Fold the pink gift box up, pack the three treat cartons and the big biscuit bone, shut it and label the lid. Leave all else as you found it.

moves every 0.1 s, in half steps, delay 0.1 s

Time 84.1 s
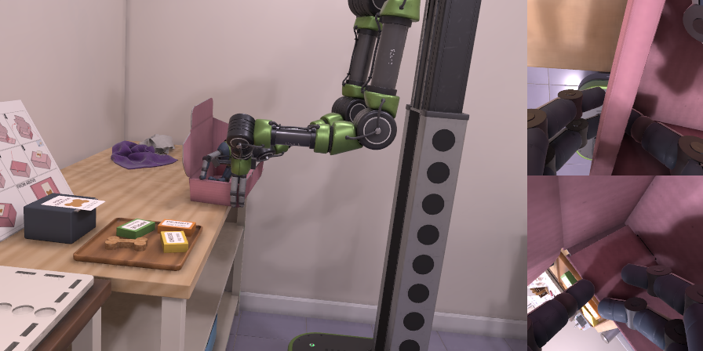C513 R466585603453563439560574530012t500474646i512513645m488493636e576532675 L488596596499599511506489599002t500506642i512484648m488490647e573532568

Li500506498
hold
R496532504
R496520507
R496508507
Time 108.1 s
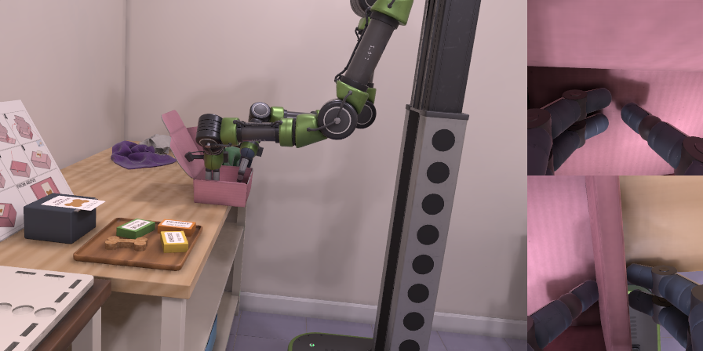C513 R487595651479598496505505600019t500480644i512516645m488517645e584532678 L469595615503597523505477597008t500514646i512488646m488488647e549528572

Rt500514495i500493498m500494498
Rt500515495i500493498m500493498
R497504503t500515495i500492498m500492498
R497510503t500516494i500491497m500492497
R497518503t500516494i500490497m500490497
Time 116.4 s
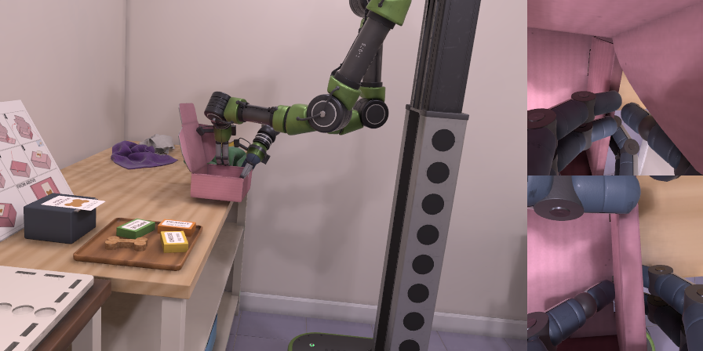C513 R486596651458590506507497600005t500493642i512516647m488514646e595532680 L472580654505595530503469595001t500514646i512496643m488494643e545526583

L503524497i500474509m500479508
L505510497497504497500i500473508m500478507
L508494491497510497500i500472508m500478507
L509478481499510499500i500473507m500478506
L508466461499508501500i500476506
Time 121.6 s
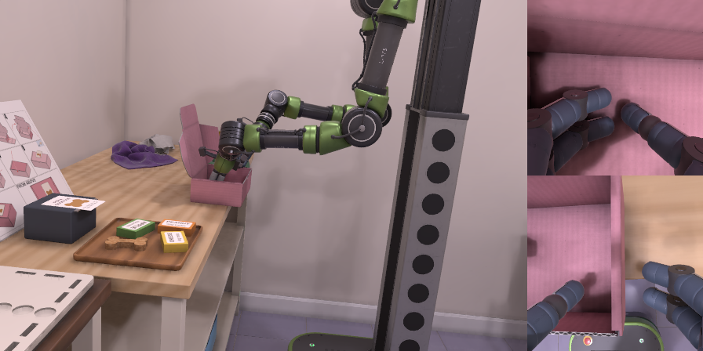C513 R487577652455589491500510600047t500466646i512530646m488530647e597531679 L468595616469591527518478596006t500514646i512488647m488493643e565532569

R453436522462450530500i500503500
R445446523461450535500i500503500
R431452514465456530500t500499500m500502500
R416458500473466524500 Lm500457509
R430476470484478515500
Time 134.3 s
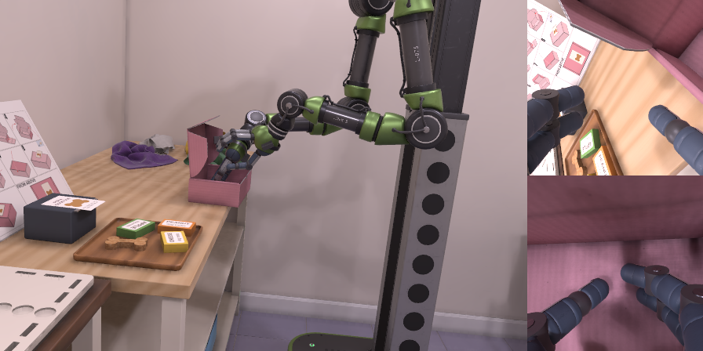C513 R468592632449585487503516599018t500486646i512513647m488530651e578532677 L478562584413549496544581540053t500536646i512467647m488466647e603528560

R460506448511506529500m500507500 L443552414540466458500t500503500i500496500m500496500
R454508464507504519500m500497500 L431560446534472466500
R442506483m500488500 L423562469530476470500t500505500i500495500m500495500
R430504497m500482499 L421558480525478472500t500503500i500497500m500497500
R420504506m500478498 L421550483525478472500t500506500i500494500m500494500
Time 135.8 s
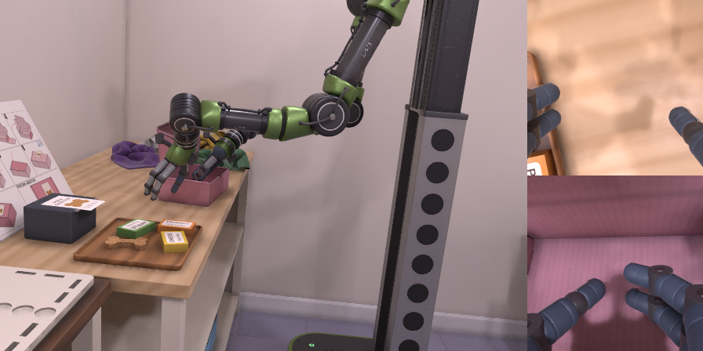C513 R457585626437577494505512599015t500483646i512516647m488515647e572532674 L439582562462592508539508592089t500554646i512447647m488447647e540525560

R564412549491502484500t500497500i500503500
R555428579490506481500t500496500i500504500m500504500
R547448615492512476500 L500496500
R538470647490518475500t500498500m500502500
R530484664490522475500
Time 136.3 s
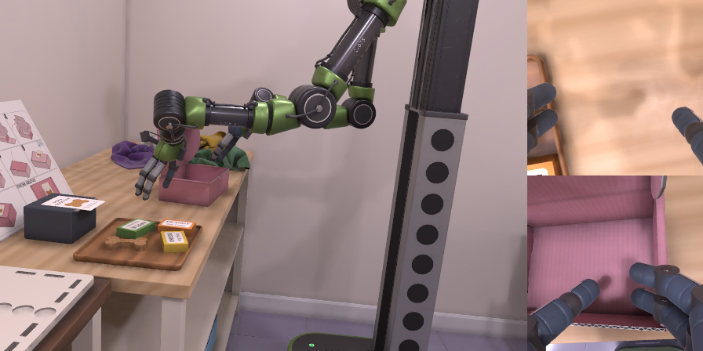C513 R468571640447584491510517598024t500479646i512520647m488520647e584532678 L435581560468594512535500594093t500555646i512446647m488446647e531520557

R523496674490528478500
R518502677489534482500
R514506679489540488500
R511506679490542491500
R511508676488544492500
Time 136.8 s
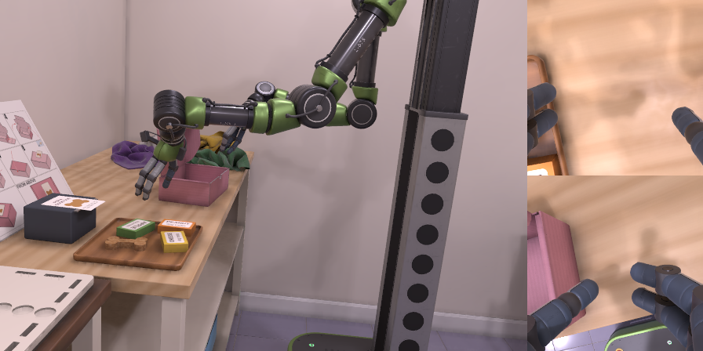C513 R472571673456590493532522592026t500478646i512521647m488521647e587532677 L435581560468594512535500594093t500555646i512446647m488446647e531520557

R509508667490542493500
R508508644491536495500
R506506616493528496500
R506504578496520496500
R504500544
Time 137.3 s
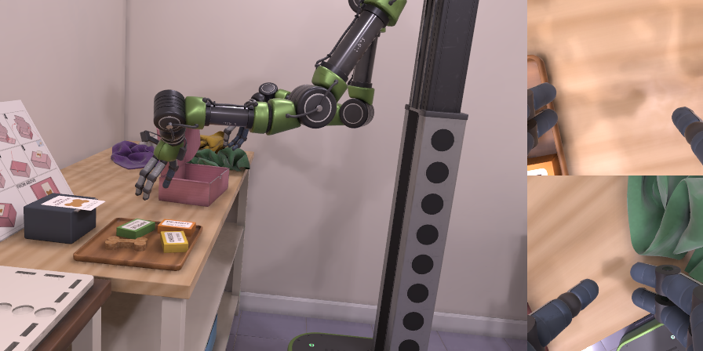C513 R474572702458591497554527580026t500478646i512521647m488521647e584532677 L435581560468594512535500594093t500555646i512446647m488446647e531520557

hold
hold
hold
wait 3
R504498501 L506496500
hold
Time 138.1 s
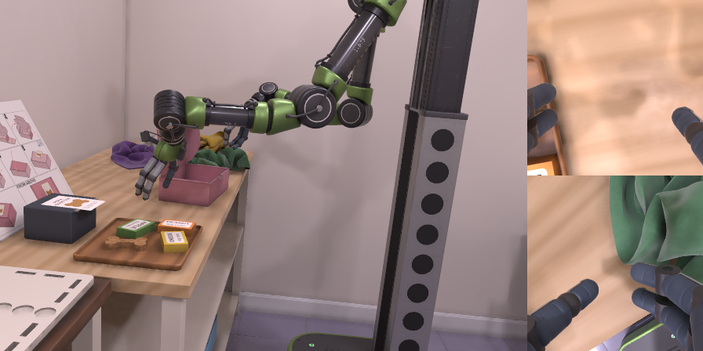C513 R474572706459591498557527578026t500478646i512521647m488521647e582532678 L435581560468594512535500594093t500555646i512446647m488446647e531520557

hold
hold
hold
hold
B500506500
B500518500
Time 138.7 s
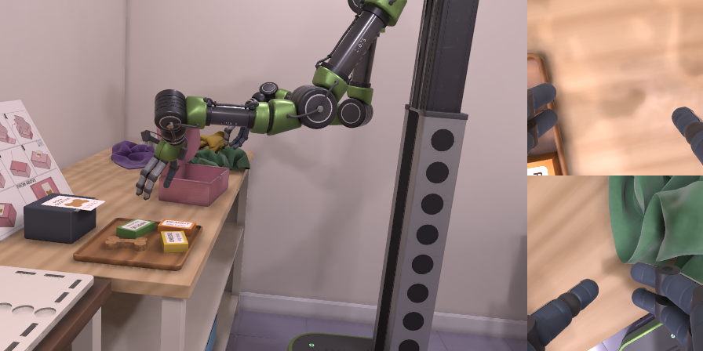C513 R474572706459591498557527578026t500478646i512521647m488521647e582532678 L436580560468594512535500594093t500555646i512446647m488446647e531521557

R503498497 B500533500
B500545501
B500553501
B500555500
B500550500
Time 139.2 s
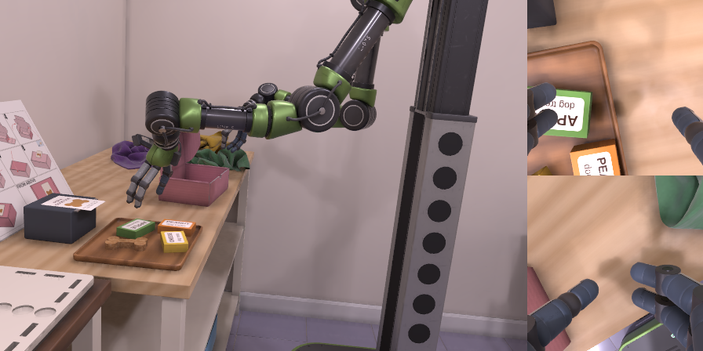C513 R473572684459591498557527578026t500478646i512521647m488521647e581532660 L435581538468594512535500594093t500555646i512446647m488446647e530520539

B500539500
B500524500
hold
hold
hold
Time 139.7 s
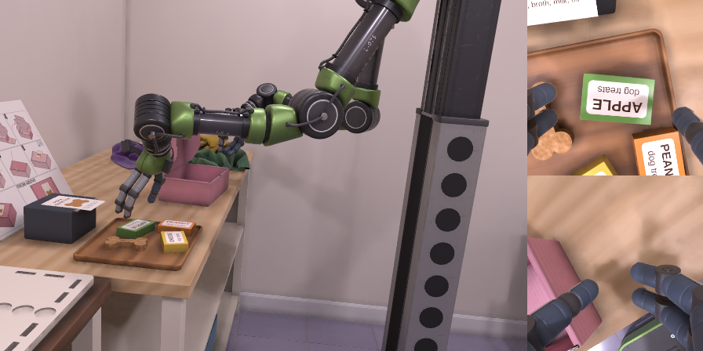C513 R472572670459591499557527578026t500478646i512521647m488521647e580532643 L434581524468594512535499594093t500555646i512446647m488446647e529521521

hold
hold
hold
hold
hold
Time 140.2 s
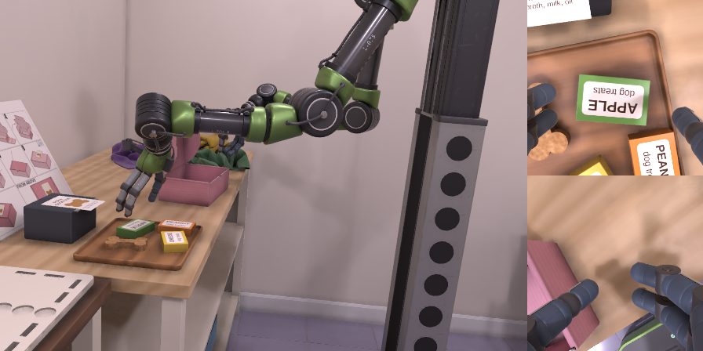C513 R472572671459591498557527578026t500478646i512521647m488521647e580532643 L434581525468594512535500594093t500555646i512446647m488446647e529521522

hold
L500514506498500496500
L496534504497500492500
L495552503495500490500
L495560503495500490500
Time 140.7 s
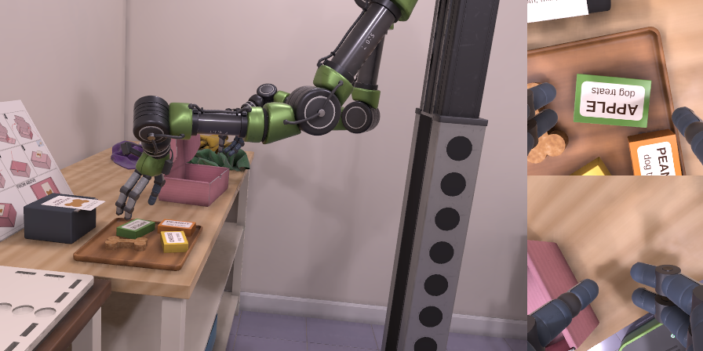C513 R472572671459591498557527578026t500478646i512521647m488521647e580532643 L433584525471595511535500594093t500555646i512446647m488446647e528520522

L497560503
L500552503
L501536501
hold
hold
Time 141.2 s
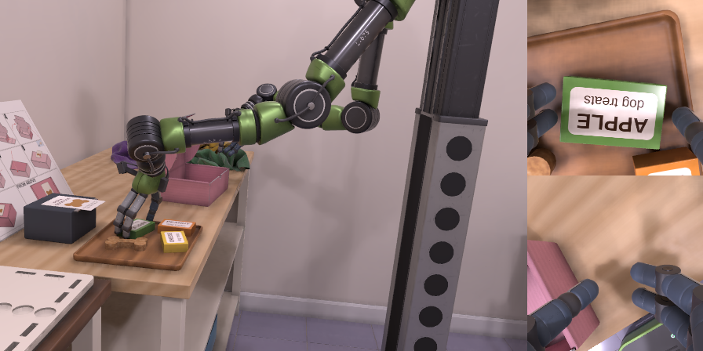C513 R472572671459591498557527578026t500478646i512521647m488521647e580532643 L432594526474596510535500594093t500555646i512446647m488446647e522517521

Lt500497500i500503500m500503500
Lt500489500i500511500m500511500
Li500511500
Lt500500499i500500499m500500499
Lt500496500i500503500m500503500
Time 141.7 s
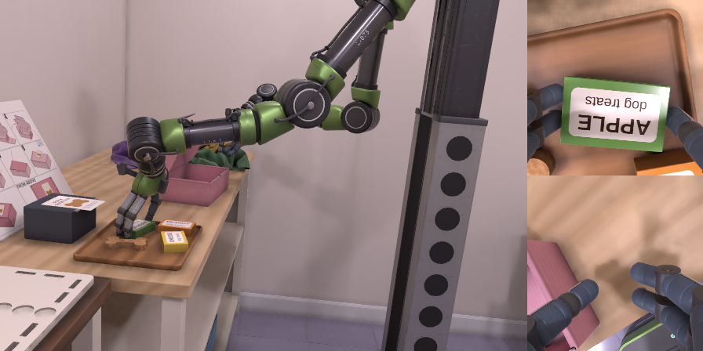C513 R472572671459591498557527578026t500478646i512521647m488521647e580532643 L432595526474596509535500594078t500548646i512453647m488452647e522516521

Lt500490500i500507500m500506500
L503496500t500485499i500512500m500512500
L503482500501500501500i500512500
L503466500502500504500t500487498i500513499m500513499
L503452500i500513499
L503450500503500505500t500487499
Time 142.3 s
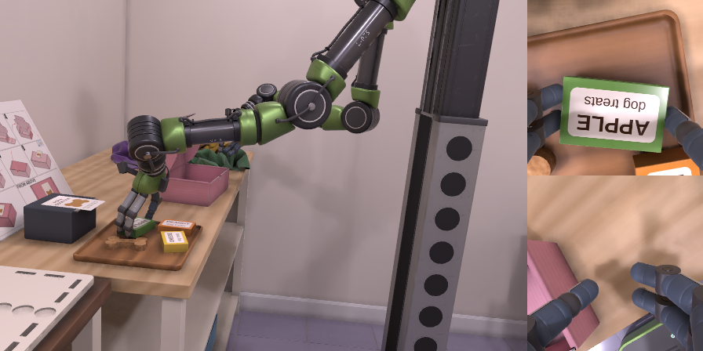C513 R472572671459591498557527578026t500478646i512521647m488521647e580532643 L432593526473596510535500594074t500545645i512454647m488453647e523517521

L503462500502500504500t500486499m500511499
L501476501
hold
hold
hold
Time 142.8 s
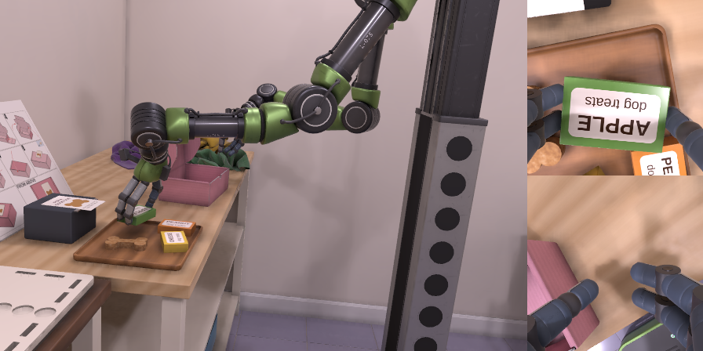C513 R472572671459591498557527578026t500478646i512521647m488521647e580532643 L433586526471595511535500594074t500545645i512454646m488454646e526519522

hold
L514492521501498501500
L528486547502496504500
L548478581503492505500
L562470607502490507500
L575466632503486508500
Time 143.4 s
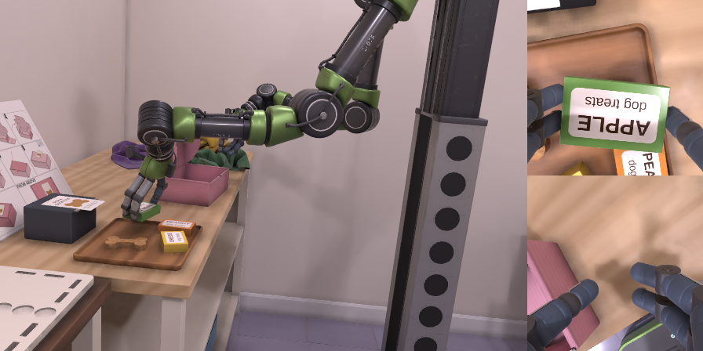C513 R472572671459591498557527578026t500478646i512521647m488521647e580532643 L436585531469595511533500594074t500545645i512454646m488454646e531522524

L581462643503486511500
L586462650503484511500
L586460650505486512500
L581464656505486510500
L571468661506490508500
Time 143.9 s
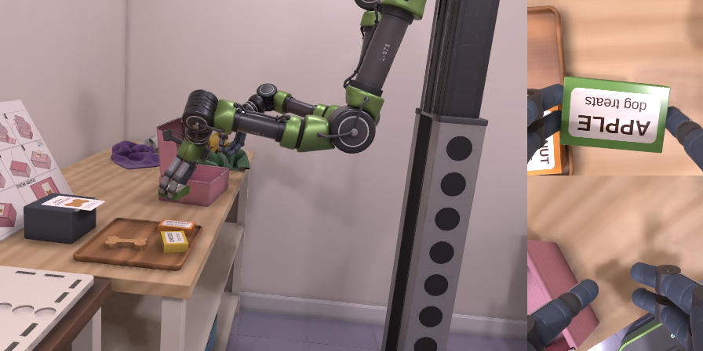C513 R472572671459591498557527578026t500478646i512521647m488521647e580532643 L451578558462592508524501597074t500545645i512454646m488454646e554530533

L554476664505492507500
L539484669
L528492673
L521498675
L512510664503500497500
